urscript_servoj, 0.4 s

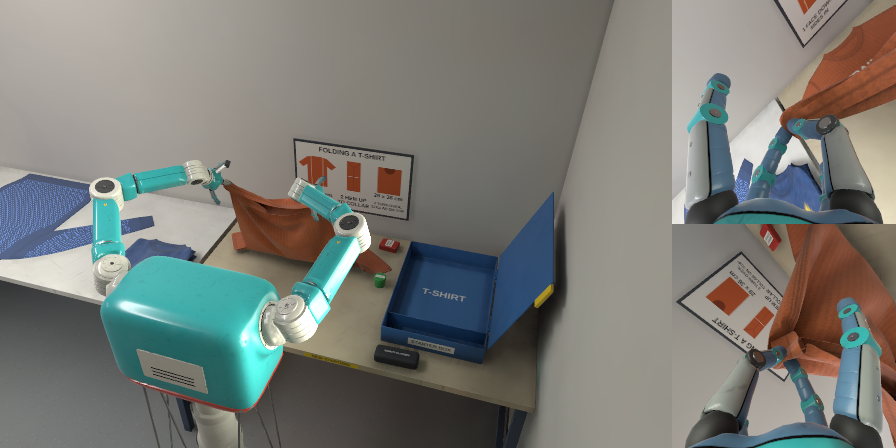R joints 100 38 -83 76 57 -64 -20, 688 -111 398, 79 -1 -62, 0 100 -2, 0, tips 0 -5 124, 75 0 122, 0 8 123, -75 0 122. L joints 95 62 -85 86 -116 53 -31, 681 282 397, 78 0 -63, 0 -100 0, 0, tips 0 14 120, 76 0 122, 0 4 121, -76 0 122. Torso joints 521. Base. Camera -861 -694 1456, 77 26 -58, 32 -95 -1
servoj([1.7418, 0.6550, -1.4498, 1.3216, 1.0004, -1.1130, -0.3534]) # right
rq_move(255) # right
set_thumb([0.000, -0.005, 0.124]) # right
set_index([0.075, 0.000, 0.122]) # right
set_middle([0.000, 0.008, 0.123]) # right
set_ring([-0.075, 0.000, 0.122]) # right
servoj([1.6655, 1.0754, -1.4870, 1.5072, -2.0264, 0.9255, -0.5436]) # left
rq_move(255) # left
set_thumb([0.000, 0.014, 0.120]) # left
set_index([0.076, 0.000, 0.122]) # left
set_middle([0.000, 0.004, 0.121]) # left
set_ring([-0.076, 0.000, 0.122]) # left
set_torso([0.521])
set_base([0.000, 0.000, 0.0000])

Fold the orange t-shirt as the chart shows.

servoj([1.7743, 0.5859, -1.4324, 1.1297, 0.9349, -1.0206, -0.4202]) # right
set_thumb([0.000, 0.026, 0.098]) # right
set_middle([0.000, -0.029, 0.088]) # right
servoj([1.6861, 1.0113, -1.4575, 1.3402, -2.0844, 0.8411, -0.5912]) # left
set_thumb([0.000, -0.009, 0.105]) # left
set_middle([0.000, 0.036, 0.086]) # left
